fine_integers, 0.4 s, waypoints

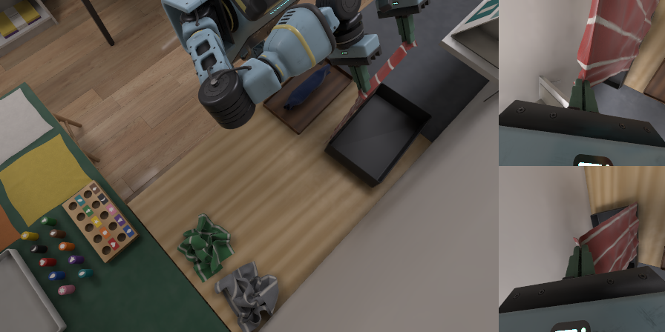R 502 -102 386, 68 0 -74, -74 1 -68, 2. L 491 104 382, 67 0 -75, -75 1 -67, 2. Base. Camera 607 -602 1004, -23 23 -94, 70 71 0
50171,-10173,38556,-17815,17931,-6899,250,49051,10366,38208,-17884,18013,-6809,233,0,0,0

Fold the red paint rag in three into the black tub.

52712,-7590,38433,-17920,17458,-6937,0,51395,12833,38085,-17630,17647,-6422,0,3,-8,0
